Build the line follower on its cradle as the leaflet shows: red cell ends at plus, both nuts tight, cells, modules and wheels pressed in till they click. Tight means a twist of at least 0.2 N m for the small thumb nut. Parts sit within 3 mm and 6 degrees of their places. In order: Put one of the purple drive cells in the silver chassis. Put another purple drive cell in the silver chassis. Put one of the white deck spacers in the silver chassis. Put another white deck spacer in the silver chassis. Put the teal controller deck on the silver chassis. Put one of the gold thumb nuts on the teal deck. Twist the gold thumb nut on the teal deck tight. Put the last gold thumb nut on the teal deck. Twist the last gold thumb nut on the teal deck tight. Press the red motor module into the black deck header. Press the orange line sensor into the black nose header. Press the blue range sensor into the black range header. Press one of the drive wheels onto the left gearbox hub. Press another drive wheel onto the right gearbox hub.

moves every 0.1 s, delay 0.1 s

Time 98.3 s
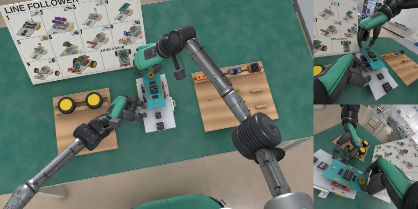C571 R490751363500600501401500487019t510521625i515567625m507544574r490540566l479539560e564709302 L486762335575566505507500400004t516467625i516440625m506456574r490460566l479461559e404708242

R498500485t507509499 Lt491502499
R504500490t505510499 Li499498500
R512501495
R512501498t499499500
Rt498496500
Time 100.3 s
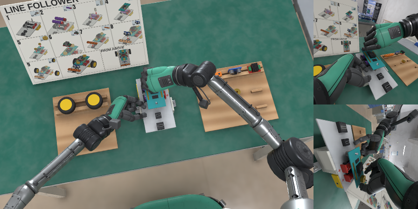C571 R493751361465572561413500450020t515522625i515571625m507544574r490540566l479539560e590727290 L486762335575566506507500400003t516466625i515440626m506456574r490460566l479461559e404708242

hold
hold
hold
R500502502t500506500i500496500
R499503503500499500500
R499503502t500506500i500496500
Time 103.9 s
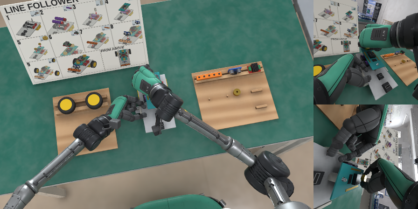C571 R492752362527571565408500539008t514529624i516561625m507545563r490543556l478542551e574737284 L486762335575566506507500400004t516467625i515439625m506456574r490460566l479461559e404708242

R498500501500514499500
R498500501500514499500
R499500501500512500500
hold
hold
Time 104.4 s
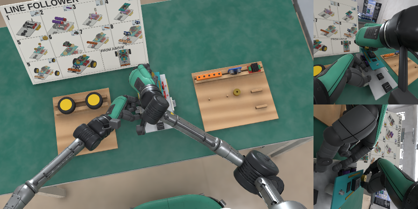C571 R492752362538571560416499554008t514529624i516561625m507545563r490543556l478542551e567736283 L486762335575566505507500400004t516467625i515439625m506456574r490460566l479461559e404708242

R500500500
hold
Rt505530488i505473487 Li499500500
Rt501511497i501490497
Rt500499500i501500500
R500500501t500499500i501501500
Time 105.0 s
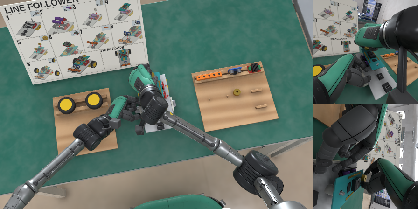C571 R492752362538571560416500554011t514528624i516563625m507545563r490543556l478542551e567736283 L486762335575566506507500400004t516467625i515439626m506456574r490460566l479461559e404708242

Rt500499500i500501500
Rt500498500i500502500
Rt501495500i500505500m500500502r500499501l500499501
Rt501494500i500508500m500499505r500499502
Rt500496500i499506500m499500506r500498506l500499504
Rt500499500m499500506r500499504
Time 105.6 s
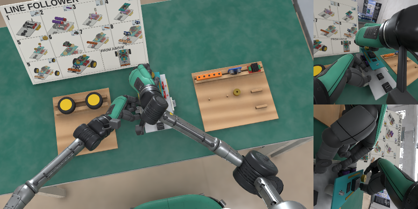C571 R492752362538571560416500554021t515521624i516571625m507544568r490542559l478541552e567736284 L486762335575566506507500400004t516467625i515439626m506456574r490460566l479461559e404708242

Rm500500505r500499507l501499506
Rm500499504 Lt492501499
Rt500501500m500499503r500499503l501499504
Rr500500501
Rr500500501
hold
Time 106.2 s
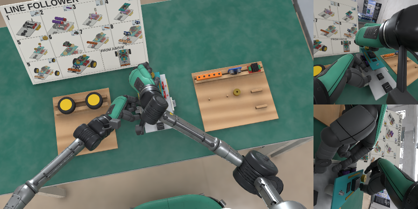C571 R492752362538571560416500554020t515522624i515572625m506543574r490540566l479539559e567736284 L486762335575566506507500400004t516467624i516440625m506456574r490460566l479461559e404708242

R500501501500499500500
R500500500500493500500
R501500499500486500500
R502500499500478500500
R504500500499472500500 Lt492500500
R504500500499468500500
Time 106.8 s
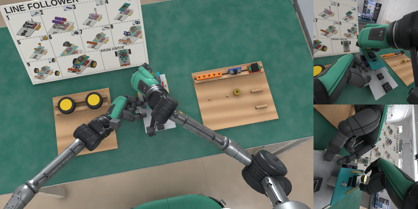C571 R492752362521570568404501529020t515522624i515572625m506543574r490540566l479539560e577736285 L486762335575566506507501400004t516467624i515440625m506456574r490460566l479461559e404708242

R504500501499466500500
R504500501499465501500
R505500502499465501500
R504500502499468501500
R503499503499471501500
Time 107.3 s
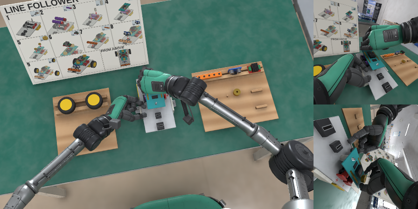C571 R493752362477571567406501467020t515522624i515572625m506543574r490540566l479539560e592726291 L486762335575566506507500400004t516467624i515439626m506456574r490460566l479461559e404708242

R502499503499478501500
R501499503500484501500
R500500501500491501500
R500501501499496500500
hold
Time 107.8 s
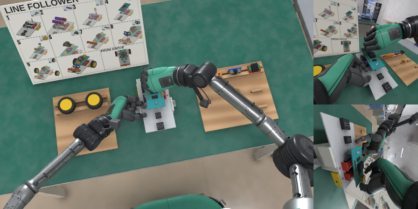C571 R493752362464570561414500448020t515522624i515572625m506543574r490540566l479539560e592724293 L486762335575566506507500400004t516467624i515439626m506456574r490460566l479461559e404708242

hold
R500501501500500500500
hold
Li500501500
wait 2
R500501500500501500500t500505500i500495500
R501502499500502500500
R501503499t500505500i500495500
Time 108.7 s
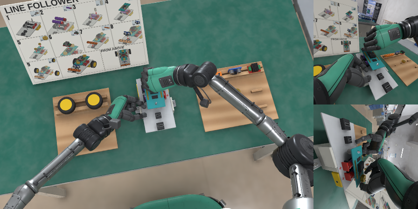C571 R493752361465570561414500450014t515526624i515568626m506543574r490540566l479539560e592724292 L486762335575566506507500400004t516467625i516440626m506456574r490460566l479461559e404708242

Rt500505500i500495500
Rt500499500i500495500
Rt500499500i500494500
Ri500496500
R500501501500501500500t502515496i502487495m500500499r500500499l500500499
R500501502500506500500t503526492i504478491m500500497r500500497l500500497
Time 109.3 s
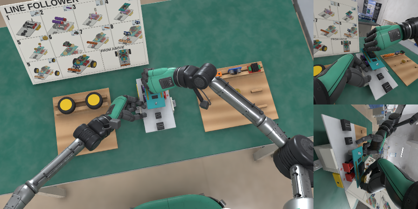C571 R493752361465570562413500450010t515527624i515562626m506543574r490540566l479539559e593724292 L486762335575566506507500400003t516467625i516440626m506456574r490460566l479461559e404708242

R499501501500511500500t503527491i504477490l501500497
R498500500500514499500t502518495i503484494m500500497r500500497
R498500501500515500500m500500497r500500497l501501497
R498500501500515500500m500500497 Li499500499
R499501501500515500500t503519494m500500497r500500497l500500498
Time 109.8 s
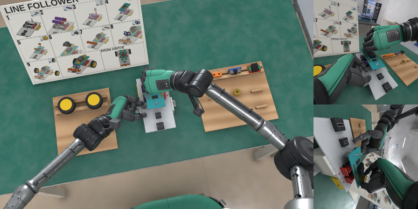C571 R493752361479571568404500471009t514528624i516560625m506544569r490540561l479540555e593726291 L486762335575566506507500400003t516467624i516440625m506456574r490460566l479461559e404708242

R499501501500515500500m500500497r500500497l500500498
R499501501500515500500
R498501501500515499500t505523492i503482493m500500497r500501498l500501498
R498501501500516499500t505524492i502482493
R498501501500516499500t505526491i502481492m500501498r500501498l500501499
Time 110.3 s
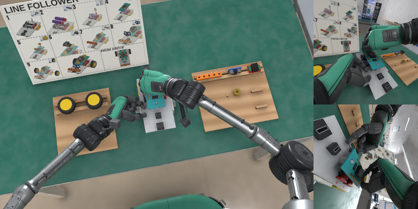C571 R493752362495571571400500494009t513528624i517560624m507544565r490541558l479540552e589730288 L486762335575566505507500400003t516466624i516440625m506456574r490460566l479461559e404708242

R499501501500515500500t506530489i503478491m500501498r499501499l500501499 Lt491502499
Rt507526491i503481493r499501499 Li499499501
R500500502500504499500t507528490i503480492m500501499r500501499
Rt507520494i502487496r500501499 Lt491502500
Rt507524492i503483494r500502499
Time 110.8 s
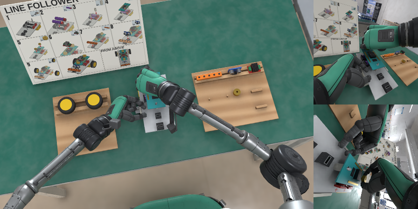C571 R493752362507571570401500510009t513528625i516560624m507545562r490542556l478542551e585733287 L486762335575566506507500400003t516467624i516441625m506456574r490460566l479461559e404708242

Rt508528490i504480492 Li499497501
R500500501500503500500t507533486i504474488
R499501501500508500500t508536484i505471486
R499502500500512500500t506531487i502475489 Li499496500
R498501501500514499500t508532486i504474488
